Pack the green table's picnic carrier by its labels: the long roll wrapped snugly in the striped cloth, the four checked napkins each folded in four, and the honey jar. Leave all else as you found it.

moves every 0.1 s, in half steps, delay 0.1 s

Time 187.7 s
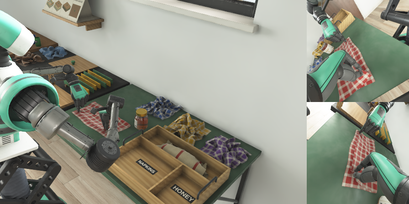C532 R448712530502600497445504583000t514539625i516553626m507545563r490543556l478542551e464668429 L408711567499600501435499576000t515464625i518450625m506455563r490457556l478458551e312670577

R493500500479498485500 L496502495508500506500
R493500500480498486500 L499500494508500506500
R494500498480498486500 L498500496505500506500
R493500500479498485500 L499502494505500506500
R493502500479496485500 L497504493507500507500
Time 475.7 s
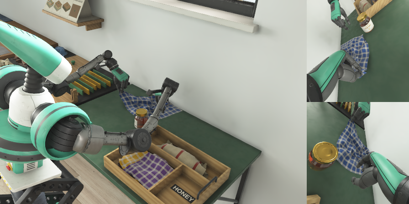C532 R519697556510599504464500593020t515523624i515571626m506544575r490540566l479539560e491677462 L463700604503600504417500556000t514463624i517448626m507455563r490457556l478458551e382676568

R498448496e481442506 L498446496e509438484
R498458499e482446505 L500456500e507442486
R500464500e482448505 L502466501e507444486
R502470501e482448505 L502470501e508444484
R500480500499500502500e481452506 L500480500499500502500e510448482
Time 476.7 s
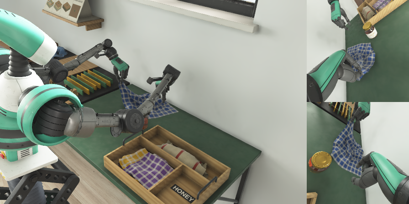C532 R518682555509599504464500593020t515523624i515571626m506544575r490540566l479539560e483656464 L463684604503600504417500556000t514463624i517448626m507455563r490457556l478458551e385653562

hold
hold
hold
R500498500
R499494497 L496494502
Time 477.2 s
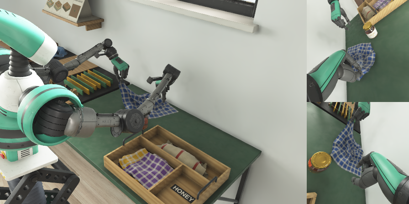C532 R518682555510599504464500593020t515523624i515571626m506544575r490540566l479539560e484656464 L463684604503600504417500556000t514463624i517448626m507455563r490457556l478458551e385653562

R496486492500502500500 L489484502504500498500
R491478484501504498500 L480472501506500495500
R487472477501504496500 L471462497506500495500
R483468472499504497500 L466454496509500494500
R480468469501504498500 L468452493509500494500
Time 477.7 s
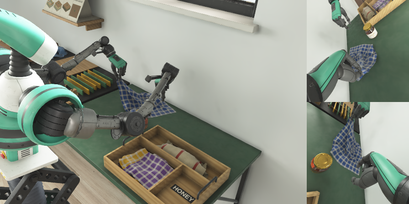C532 R517678553511599504466500594020t515523624i515571626m506544575r490540566l479539560e484658461 L459679605505600508417500556000t514463624i517448626m507455563r490457556l478458551e381656563

R479474467501506498500 L469452489509500494500
R476480464499506497500 L472452484509500494500
R474482463499504497500 L475450480508500496500
R471486461501504498500 L480452476508500496500
R468488461500506500500 L481452475508498496500
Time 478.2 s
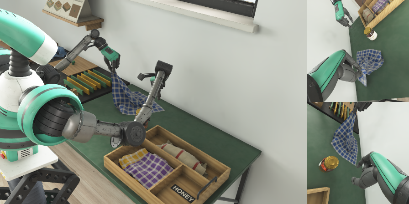C532 R511671544514599504470500595020t515523624i515571626m506544575r490540566l479539560e485664453 L451667602511598516417500555000t514463624i517448626m507455563r490457556l478458551e373661564

R464492461498508499500 L483454472506498495500
R460492463498506499500 L483454472505500496500
R457494464500506500500 L483456472505500496500e478492511
R457494464500506500500 L484458470505500496500e467486516
R456496465498506499500 L483460469505500496500e467484516
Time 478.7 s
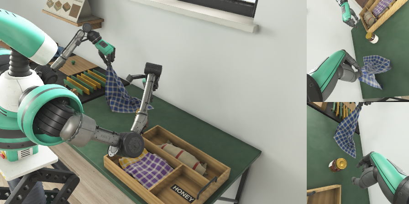C532 R502669534515599504476500597020t515523624i515571626m506544575r490540566l479539560e484671445 L447654595515596523416500555000t514463624i517448626m507455563r490457556l478458551e369661565

R456496465499506497500 L483460469505498496500e470482516
R453496466501506498500 L485462468505498496500e470480516
R453498466500506500500 L485462468505500496500e475480515
R454498468499506497500 L484460467504500498500
R453500470499508497500 L485462465504498498500
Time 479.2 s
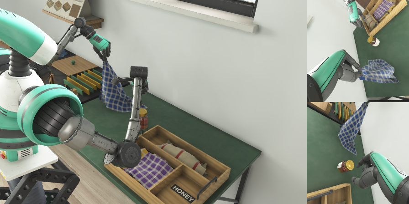C532 R490668524517598504481499598020t515523624i515571626m506544575r490540566l479539560e482676438 L443644587518594528416500554000t514463624i517448626m507455563r490457556l478458551e360657569

R451502472501510496500 L488460465505498496500e484480509
R451504472499512494500 L489462463505498496500e482474512
R449502472499512494500 L490462462504498498500e492478509
R449506475501512496500 L493466461504498498500e500482507
R450506478501512496500e504498483 L495466461505498496500e493474510
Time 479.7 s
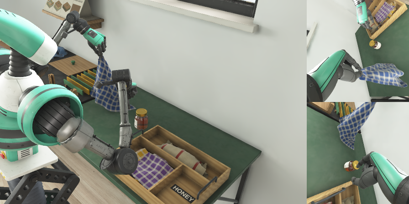C532 R477669516522597502491500600020t515523624i515571626m506544575r490540566l479539560e479680433 L439634577520592533415500552000t514463624i517448626m507455563r490457556l478458551e357652571

R455508481499510494500e513490485 L496470463e492474509
R463506487499508494500e506494495 L496476471502498497500
R476506493499506497500 L498486482
R489502498
hold
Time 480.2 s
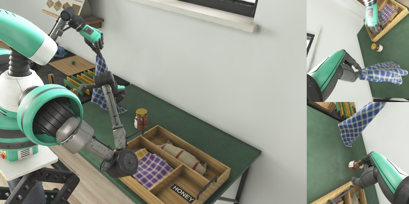C532 R467671512527596500500500600020t515523624i515571626m506544575r490540566l479539560e479680431 L438627569522591536414501551000t514463624i517448626m507455563r490457556l478458551e357647573

hold
hold
hold
hold
hold
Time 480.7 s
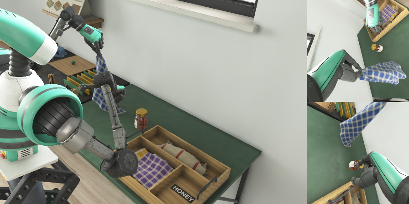C532 R466671512526596500500500600020t515523624i515571626m506544575r490540566l479539560e479680431 L439627569522591536414501551000t514463624i517448626m507455563r490457556l478458551e357647573

L500500500502500501500
hold
hold
hold
hold
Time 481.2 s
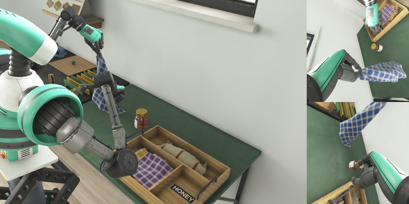C532 R466671512526596500500500600020t515523624i515571626m506544575r490540566l479539560e479680431 L439627569522590537414500551000t514463624i517448626m507455563r490457556l478458551e357647573

hold
hold
hold
hold
hold
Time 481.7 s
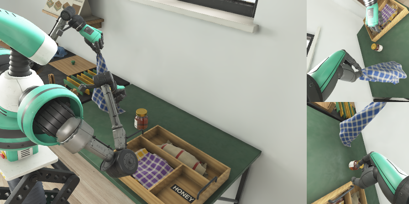C532 R466671512526596500500500600020t515523624i515571626m506544575r490540566l479539560e479680431 L439627569522590537414500551000t514463624i517448626m507455563r490457556l478458551e357647573

hold
hold
hold
hold
hold
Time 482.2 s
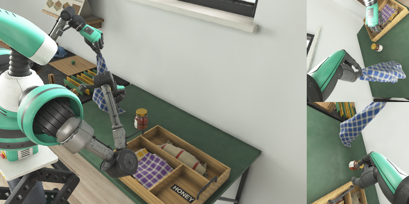C532 R466671512526596500500500600020t515523624i515571626m506544575r490540566l479539560e479680431 L439627569522590537414500551000t514463624i517448626m507455563r490457556l478458551e357647573

hold
hold
hold
hold
hold
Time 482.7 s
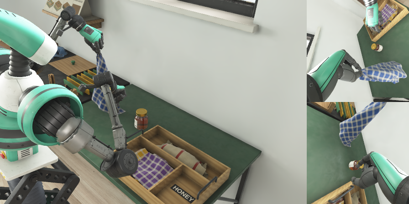C532 R466671512526596500500500600020t515523624i515571626m506544575r490540566l479539560e479680431 L439627569522590537414500551000t514463624i517448626m507455563r490457556l478458551e357647573

hold
hold
hold
hold
hold
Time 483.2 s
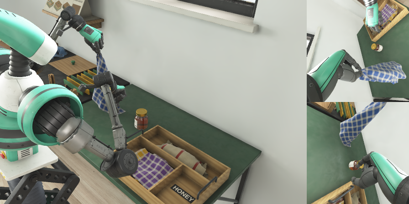C532 R466671512526596500500500600020t515523624i515571626m506544575r490540566l479539560e479680431 L439627569522590537414500551000t514463624i517448626m507455563r490457556l478458551e357647573

hold
hold
R499500509501504503500 L492508502497502501500
R497500522501508506500 L482516505496504502500
R498500535500510507500 L473528511494506505500
R498500545500514507500 L466538511491508506500
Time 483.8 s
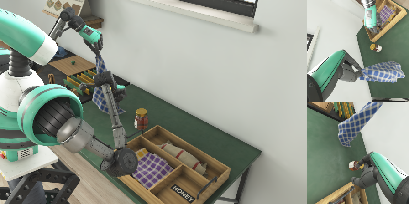C532 R466671513525597500502500600020t515523624i515571626m506544575r490540566l479539560e479680433 L438629569522591535414500552000t514463624i517448626m507455563r490457556l478458551e355649573

R501500549502516508500 L463544511490508508500
R499500550502516508500 L464544510491506506500
R502502550502514508500 L466542508493506507500
R502502550503514507500 L464544507493506507500
R502502550503514507500 L464544507491506506500
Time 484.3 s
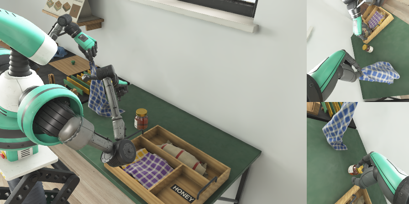C532 R466671527517599497516501599020t515523624i515571626m506544575r490540566l479539560e477679445 L428640572518595527418500557000t514463624i517448626m507455563r490457556l478458551e344654571

R501504552503514507500 L467544506491506506500
R503510553503514507500 L467544506493506507500
R504516551504516508500e498490525 L465546505493506507500
R505522549505516506500e509484516 L466546504494506505500
R505528549504514505500e511480512 L467544502494506505500
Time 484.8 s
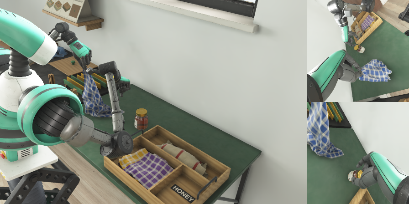C532 R466673539510599497527500596020t515523624i515571626m506544575r490540566l479539560e474677454 L419651574515597520421499561000t514463624i517448626m507455563r490457556l478458551e334659567

R506530548504514505500e510480514 L470540501494506505500
R505532547503514507500e510482514 L470540501494504505500
R505534547504512505500e507484514 L472542502494504505500
R506532545504512505500e496490517 L472540502495504507500
R506534545504512505500e486498520 L472540502495504507500
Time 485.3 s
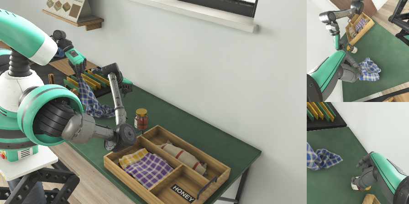C532 R467682554504600498541500591020t515523624i515571626m506544575r490540566l479539560e477671458 L410664574511599513424500565000t514463624i517448626m507455563r490457556l478458551e325663562

R505534542504510505500 L473538501495504504500
R505528535502508504500 L478532500495504504500
R505518525502506501500 L484522499
R501510513502504501500 L491510499
hold
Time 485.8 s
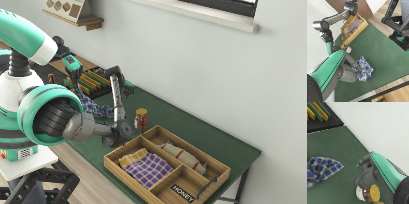C532 R469690564500600499549501587020t515523624i515571626m506544575r490540566l479539560e473671464 L404673574507599508427500568000t514463624i517448626m507455563r490457556l478458551e320665557

L500498500
R500498500
hold
hold
hold
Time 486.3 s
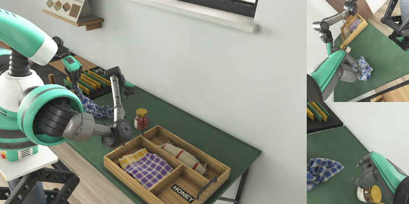C532 R469690564500600500549500587020t515523624i515571626m506544575r490540566l479539560e473671464 L403674574507599508427500568000t514463624i517448626m507455563r490457556l478458551e319665557

R499500502
R498504503500504500500
R497506505500506500500
R495508507500506500500
R495508507500506500500
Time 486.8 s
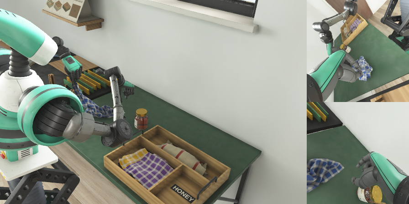C532 R468691565500600500551500586020t515523624i515571626m506544575r490540566l479539560e472671465 L403674574507599509427499568000t514463624i517448626m507455563r490457556l478458551e319665557

R495508507500506500500
R495508507500506500500
R495508507501506498500
R495508507501506498500
R495508507500506500500
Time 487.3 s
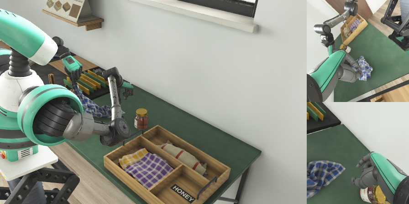C532 R467693567500600500556500583020t515523624i515571626m506544575r490540566l479539560e470671466 L403674574507599509427499568000t514463624i517448626m507455563r490457556l478458551e319665557

R495508507500506500500
R495508507500508500500
R497508505500508500500
R497508505500506500500
R495508507500506500500
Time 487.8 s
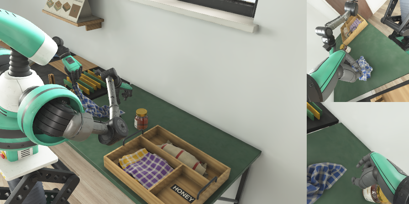C532 R466696569500600500561500579020t515523624i515571626m506544575r490540566l479539560e468672468 L403674574507599508427500568000t514463624i517448626m507455563r490457556l478458551e319665557

R495508507500506500500
R494508505500506500500
R497508505500508500500
R497510505501508498500
R495510504501508498500
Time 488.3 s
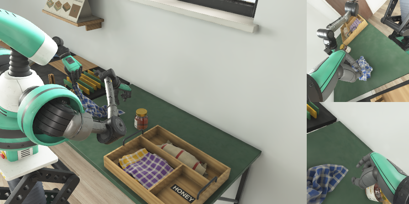C532 R465698570500600500566500575020t515523624i515571626m506544575r490540566l479539560e465672470 L403674574507599508427500568000t514463624i517448626m507455563r490457556l478458551e319665557

R495510504500506500500
R498508503500506500500
R497508505500508500500e498492506
R497510505500508500500e500490507
R497510505500506500500e498494506
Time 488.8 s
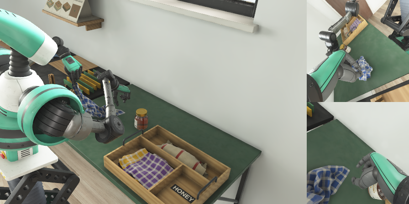C532 R464701572500600500571500571020t515523624i515571626m506544575r490540566l479539560e464671472 L403674574507599509427499568000t514463624i517448626m507455563r490457556l478458551e319665557

R496510502500506500500e499498504
R499510502e501498503
R499510502500504500500e499498502
R499510502e499498502
R496510502500504500500e501498503
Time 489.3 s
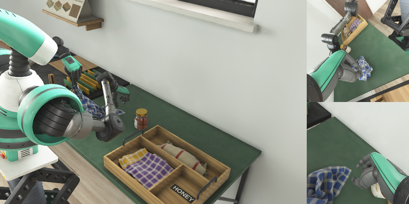C532 R463704572500600500574500567020t515523624i515571626m506544575r490540566l479539560e463670473 L403674574507599508427500568000t514463624i517448626m507455563r490457556l478458551e319665557

R497512501e501498503
R499510502500504500500e499498502
R499508502e499496502
R497510501500504500500e499498502
R499512502e498498503
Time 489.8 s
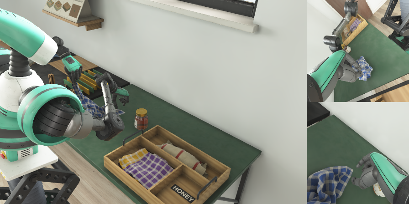C532 R463707573500600500576500565020t515523624i515571626m506544575r490540566l479539560e463670473 L403674575507599509427499568000t514463624i517448626m507455563r490457556l478458551e319665557

R498512503500504500500e498498503
R498510503e499496504
R497510501500502500500e501498503
R498510499500504500500e499498502
R499510502e499498502
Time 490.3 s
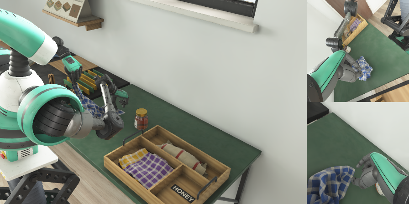C532 R462710574500600500578500563020t515523624i515571626m506544575r490540566l479539560e463669474 L403674575507599508427500568000t514463624i517448626m507455563r490457556l478458551e319665557

R499510502500502500500e501496503
R499512502500504500500e501496503
R500510500e501496503
R498510499500502500500e499498502
R500508500500502500500e500498500
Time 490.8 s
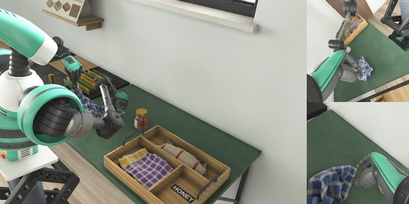C532 R462713574500600500580500560020t515523624i515571626m506544575r490540566l479539560e463668475 L403674574507599508427500568000t514463624i517448626m507455563r490457556l478458551e319665557

hold
R500500500
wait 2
R498502499
R498506499
R497508498
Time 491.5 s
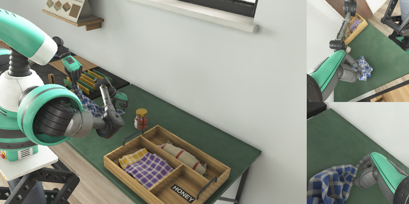C532 R462714574500600500580500559020t515523624i515571626m506544575r490540566l479539560e463668475 L403674574507599508427500568000t514463624i517448626m507455563r490457556l478458551e319665557

R498510496e504498498
R498510496502502501500e507498497
R498506496
R497504498500500500500
R500500500
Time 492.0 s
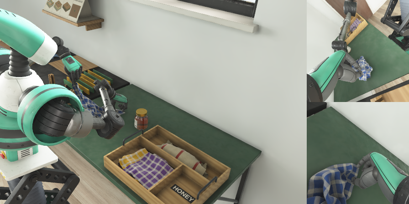C532 R461717573500600501581500559020t515523624i515571626m506544575r490540566l479539560e463668475 L403674574507599508427500568000t514463624i517448626m507455563r490457556l478458551e319665557

hold
hold
R500500500
R500504500
R498506499
R498506499
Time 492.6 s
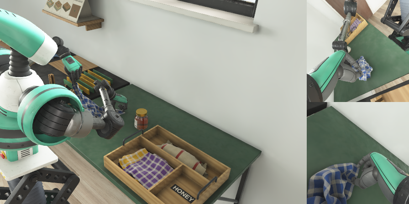C532 R461717573500600500581500559020t515523624i515571626m506544575r490540566l479539560e463668475 L403674574507599509427500568000t514463624i517448626m507455563r490457556l478458551e319665557

R499508497
hold
Rt500499500
hold
Ri499499499
hold
R501506498i499498500
Rt500503500i500496500
hold
Ri500495500
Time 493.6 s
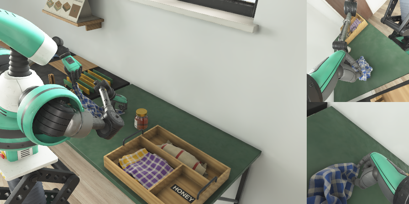C532 R461717573500600501581500559019t515523624i514570625m507544575r490540566l479539560e463668475 L403674574507599509427500568000t514463624i517448626m507455563r490457556l478458551e319665557

Rt500503500i500495500
Rt500503500
R500508500t500503500i500495500
Rt500503500i500495500
R501506498t501503500i501495500
